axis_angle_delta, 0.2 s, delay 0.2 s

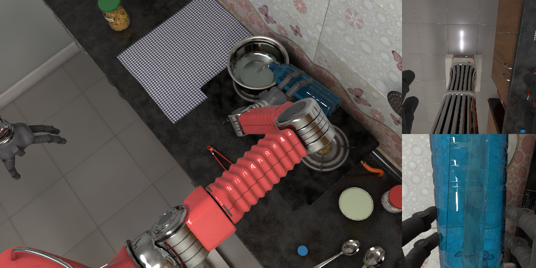R 209 -797 287, -6 -96 -26, -11 27 -96, 73, tips 19 -42 146, 18 47 147, -18 46 147, -18 -42 147. L 467 -63 507, 0 0 -100, 0 -100 0, 126, tips 18 74 147, 18 -74 147, -18 -74 147, -18 74 147. Camera -130 -307 1454, 34 -12 -93, -62 -77 -13

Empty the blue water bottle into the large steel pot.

right position: 0.0 0.1 0.3; rotation: -0.13 0.99 -0.01 1.7; gripper: 5.8; thumb: 0.0 1.8 -0.3; index: 0.0 -3.1 -0.5; middle: 0.0 -3.0 -0.5; ring: 0.0 2.7 -0.5
left position: 0.0 0.1 0.0
